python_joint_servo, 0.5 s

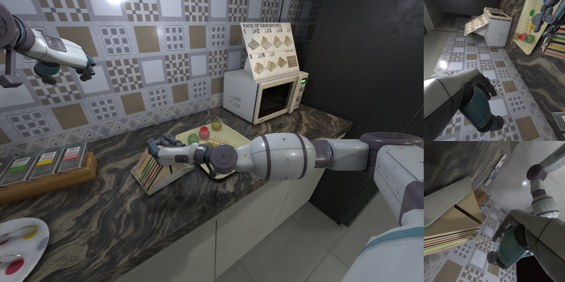R joints 77 68 -68 125 -54 -18 33, 735 -178 176, 100 4 8, -5 100 4, 15, tips 21 33 153, 23 83 155, 8 55 93. L joints 106 26 -51 98 49 -72 -35, 879 8 390, 78 20 -59, -24 97 0, 56, tips 22 -20 153, 30 -96 155, 6 -96 154. Torso joints 439. Base. Head -34 35. Camera 208 -50 521, 68 -46 -57, -56 -83 0
right.servo_j([1.337, 1.192, -1.188, 2.184, -0.947, -0.323, 0.569])
right.gripper.move(0.015)
right.move_thumb(0.021, 0.033, 0.153)
right.move_index(0.023, 0.083, 0.155)
right.move_middle(0.008, 0.055, 0.093)
left.servo_j([1.847, 0.456, -0.881, 1.711, 0.856, -1.261, -0.610])
left.gripper.move(0.056)
left.move_thumb(0.022, -0.020, 0.153)
left.move_index(0.030, -0.096, 0.155)
left.move_middle(0.006, -0.096, 0.154)
torso.move(0.439)
base.move(0.000, 0.000, 0.000)
head.move(-0.598, 0.607)

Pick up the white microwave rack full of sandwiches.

right.servo_j([1.299, 1.159, -1.162, 2.143, -1.004, -0.307, 0.601])
right.gripper.move(0.016)
left.servo_j([1.848, 0.455, -0.881, 1.708, 0.856, -1.261, -0.611])
left.move_middle(0.006, -0.096, 0.155)
